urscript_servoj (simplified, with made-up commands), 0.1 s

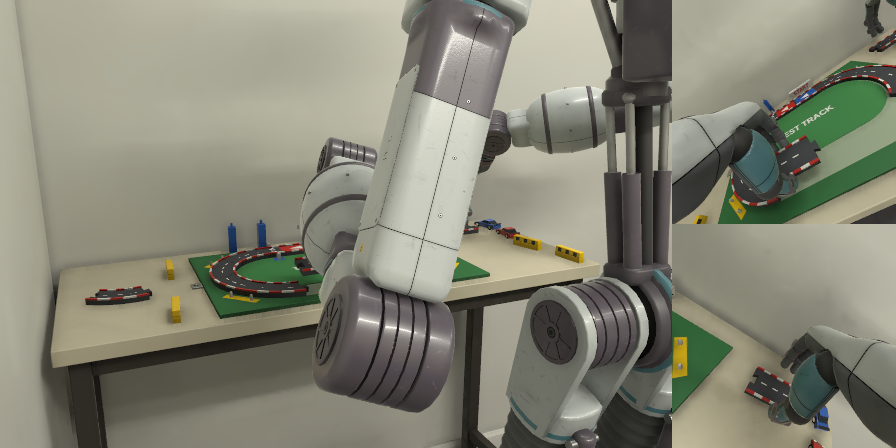R joints 59 46 -77 98 29 -58 63, 703 -188 41, 1 0 -100, 100 3 1, 66, tips 22 15 154, 30 101 155, 6 101 155. L joints -17 23 -2 136 4 -64 22, 424 262 63, 18 2 -98, -98 -4 -18, 47, tips 21 -22 153, 30 -89 154, 6 -90 154. Torso joints 568. Base. Camera -653 627 418, 91 -33 -25, -34 -94 -1
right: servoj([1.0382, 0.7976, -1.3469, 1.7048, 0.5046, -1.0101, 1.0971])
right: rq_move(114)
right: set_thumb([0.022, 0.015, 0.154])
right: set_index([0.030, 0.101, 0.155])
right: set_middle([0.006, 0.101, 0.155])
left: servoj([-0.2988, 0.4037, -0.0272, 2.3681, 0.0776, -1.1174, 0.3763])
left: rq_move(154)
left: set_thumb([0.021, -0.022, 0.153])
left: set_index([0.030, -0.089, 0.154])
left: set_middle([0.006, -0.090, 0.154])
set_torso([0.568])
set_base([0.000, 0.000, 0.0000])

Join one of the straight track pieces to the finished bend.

right: servoj([1.0383, 0.7965, -1.3472, 1.7039, 0.5041, -1.0107, 1.0971])
right: set_index([0.030, 0.101, 0.154])
left: servoj([-0.3185, 0.3821, -0.0432, 2.3423, 0.0482, -1.0686, 0.3790])
left: rq_move(185)
left: set_thumb([0.022, -0.034, 0.151])
left: set_index([0.030, -0.081, 0.153])
left: set_middle([0.006, -0.085, 0.153])
set_base([0.000, 0.000, -0.0001])
